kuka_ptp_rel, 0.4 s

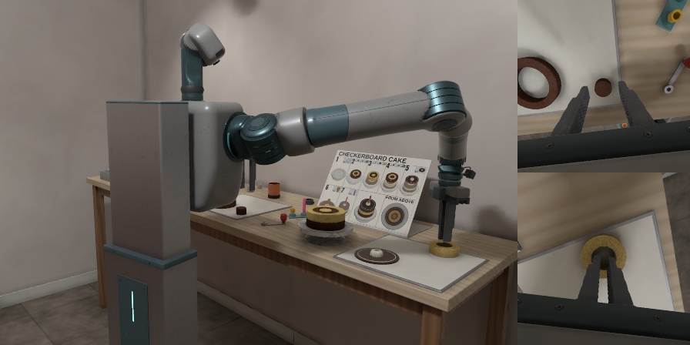R joints -52 113 26 89 -73 63 -130, 539 -606 60, 0 1 -100, -64 -76 0, 12. L joints 89 40 -88 112 -91 91 -120, 562 181 119, 0 -1 -100, -19 -98 1, 52. Torso joints 712. Base. Camera -852 -869 475, 81 57 -17, 57 -82 1

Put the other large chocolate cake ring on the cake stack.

R: PTP_REL {A1 0.46, A2 -0.08, A3 0.00, A4 0.02, A5 0.04, A6 0.45, A7 -0.06}
L: PTP_REL {A1 0.37, A2 8.34, A3 -1.09, A4 -4.99, A5 0.08, A6 -1.16, A7 -13.30}
SET_torso({t1 -3.5})
